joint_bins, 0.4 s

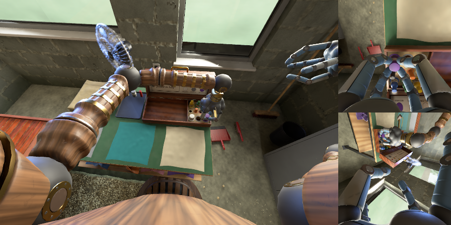R joints 69 57 -37 87 107 -115 -22, 609 -503 1243, 17 81 -56, 67 33 67, 40, tips 0 -30 179, 146 0 157, 0 30 179, -146 0 157. L joints 1 72 -94 91 72 -86 45, 543 -210 918, 0 -1 -100, -70 71 0, 26, tips 0 22 179, 22 0 179, 0 -24 179, -24 0 179. Torso joints 399. Camera 105 -1 1629, 53 4 -85, 7 -100 0

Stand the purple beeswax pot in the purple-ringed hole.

128 128 128 128 128 128 128 53 128 128 128 128 128 128 128 128 128 128 128 128 128 126 127 126 126 130 127 15 128 128 128 128 128 128 128 128 128 128 128 128 128
